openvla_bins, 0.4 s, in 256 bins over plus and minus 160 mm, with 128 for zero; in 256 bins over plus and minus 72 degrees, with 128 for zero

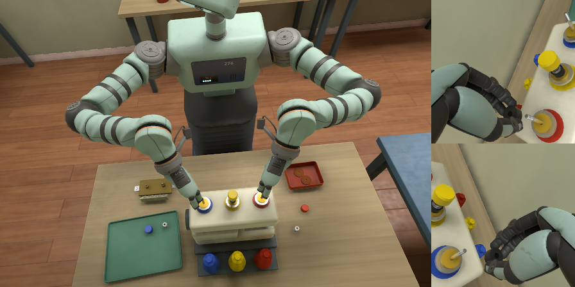R -61 139 635, 5 55 83, 56 68 -48, 12, tips 12 27 105, 20 52 105, 5 52 105. L 134 113 645, 6 54 84, 44 -77 47, 12, tips 13 -26 105, 20 -50 106, 5 -51 105. Base. Camera 903, -6 -55 -83

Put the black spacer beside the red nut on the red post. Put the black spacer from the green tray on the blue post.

142 124 137 128 128 128 0 128 128 128 128 128 128 128 128 128 126 130 128 128 128 128 0 128 128 128 128 128 128 128 128 128 128 128 128
